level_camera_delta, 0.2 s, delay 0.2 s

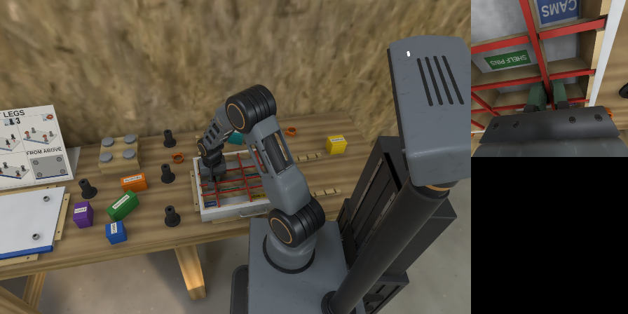R -91 919 751, 0 100 1, -98 0 -20, 15. Base. Camera 957, -1 73 69, 100 1 0

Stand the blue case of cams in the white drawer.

R499480499500500500500 B500500500
